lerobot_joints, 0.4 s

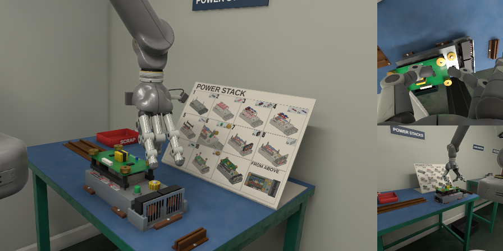R joints -1 16 -16 126 -5 46 92, 465 -103 138, 0 0 -100, -55 -83 0, 31, tips 0 -28 158, 30 124 157, 0 26 160, -30 122 159. Torso joints 747. Base. Camera -129 -564 391, 84 49 -24, 52 -85 6
{"j1.pos": -0.8, "j2.pos": 16.1, "j3.pos": -16.5, "j4.pos": 125.6, "j5.pos": -5.2, "j6.pos": 45.8, "j7.pos": 91.5, "grip.pos": 20, "thumb_x.pos": 0.0, "thumb_y.pos": -27.8, "thumb_z.pos": 157.7, "index_x.pos": 30.3, "index_y.pos": 124.3, "index_z.pos": 157.2, "middle_x.pos": 0.0, "middle_y.pos": 26.4, "middle_z.pos": 160.2, "ring_x.pos": -30.3, "ring_y.pos": 122.4, "ring_z.pos": 159.1, "t1.pos": 746.9, "forward.pos": 0.0, "left.pos": 0.0, "turn_left.pos": 0.0}

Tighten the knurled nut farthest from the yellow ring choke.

{"j1.pos": 2.2, "j2.pos": 14.3, "j3.pos": -10.8, "j4.pos": 126.7, "j5.pos": -7.8, "j6.pos": 46.1, "j7.pos": 66.3, "grip.pos": 21, "thumb_x.pos": 0.0, "thumb_y.pos": -28.4, "thumb_z.pos": 157.8, "index_x.pos": 30.3, "index_y.pos": 123.5, "index_z.pos": 157.9, "middle_x.pos": 0.0, "middle_y.pos": 26.6, "middle_z.pos": 160.1, "ring_x.pos": -30.3, "ring_y.pos": 125.5, "ring_z.pos": 156.0, "t1.pos": 746.9, "forward.pos": 0.0, "left.pos": 0.0, "turn_left.pos": 0.0}
